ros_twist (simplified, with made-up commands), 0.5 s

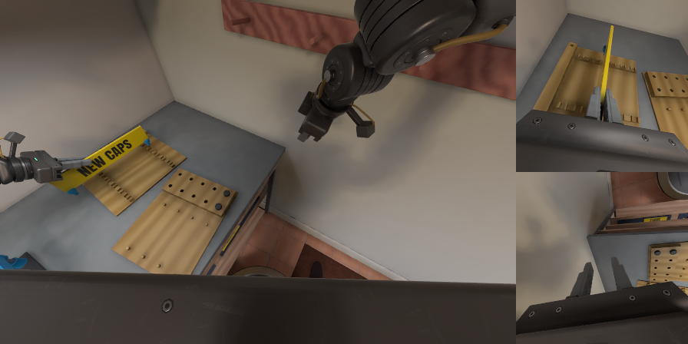R 480 -91 307, 41 8 -91, -83 43 -34, 33. L 481 613 142, 69 -42 -59, -53 -85 -1, 7. Base. Head 1 54. Camera 122 32 615, 58 0 -81, 2 -100 2

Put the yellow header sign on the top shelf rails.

right_twist: {linear: {x: 0.000, y: -0.001, z: 0.000}, angular: {x: 0.00, y: 0.00, z: 0.00}}
right_gripper: {position: 0.033}
left_twist: {linear: {x: -0.097, y: -0.081, z: 0.001}, angular: {x: 0.00, y: 0.00, z: 0.00}}
left_gripper: {position: 0.000}
cmd_vel: {linear: {x: 0.000, y: 0.000}, angular: {z: 0.000}}
head: {pan: 0.00, tilt: 0.00}
